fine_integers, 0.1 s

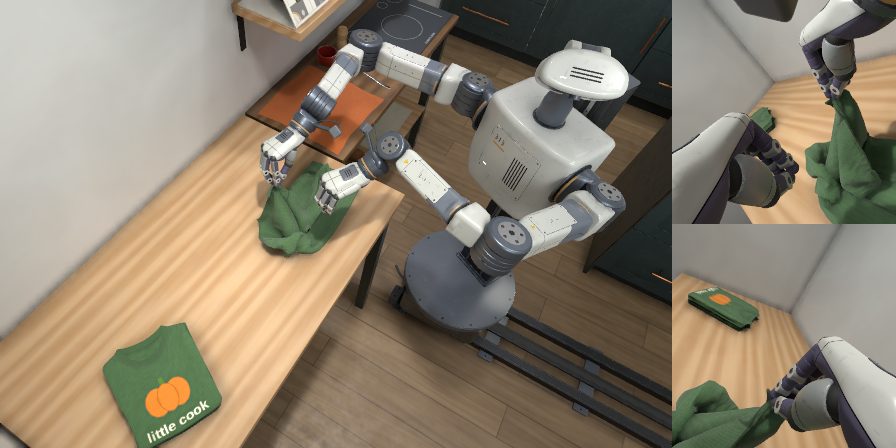R 672 -272 980, 32 23 -92, 94 5 34, 0, tips 14 41 124, 20 47 125, 4 50 126, -13 47 121, -28 49 109. L 597 -154 981, 30 -7 -95, -94 16 -30, 0, tips 14 -43 123, 22 -51 126, 4 -51 126, -12 -51 121, -28 -53 109. Base. Camera 998 420 1917, -34 -44 -83, -85 53 7
67187,-27247,97955,20214,22131,6050,0,1436,4068,12375,2040,4732,12463,351,5001,12638,-1299,4731,12123,-2755,4899,10933,59738,-15420,98089,-18857,22498,-3660,0,1357,-4330,12256,2222,-5082,12586,430,-5055,12571,-1214,-5123,12135,-2764,-5298,10928,0,0,0

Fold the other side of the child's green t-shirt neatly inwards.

68029,-24912,97955,19867,22528,6084,0,1874,6830,10990,1926,3181,11718,474,4001,12104,-1296,4714,12115,-2769,4923,10930,60256,-13319,97989,-19223,22137,-3608,10,1482,-4423,12283,2197,-4980,12560,353,-4978,12489,-1213,-5130,12134,-2764,-5304,10928,-1,0,-279
